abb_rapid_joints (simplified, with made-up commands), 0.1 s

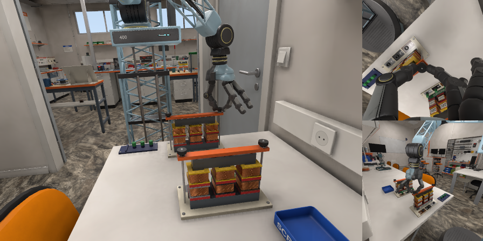R joints 2 74 53 120 85 -49 -115, 456 359 199, 2 2 -100, 66 75 2, 18, tips 0 -23 175, 30 117 163, 0 18 177, -30 109 169. Torso joints 759. Camera 1231 133 430, -94 7 -34, 9 99 -6
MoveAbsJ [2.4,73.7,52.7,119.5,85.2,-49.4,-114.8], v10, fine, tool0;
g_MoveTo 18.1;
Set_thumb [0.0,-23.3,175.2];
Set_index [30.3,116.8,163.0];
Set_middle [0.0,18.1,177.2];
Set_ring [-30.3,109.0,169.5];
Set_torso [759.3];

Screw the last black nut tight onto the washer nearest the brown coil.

MoveAbsJ [2.5,74.2,53.2,119.4,84.8,-50.5,-94.6], v20, fine, tool0;
g_MoveTo 3.1;
Set_thumb [0.0,-13.2,171.4];
Set_index [30.3,108.9,168.5];
Set_middle [0.0,2.3,171.4];
Set_ring [-30.3,109.8,168.8];
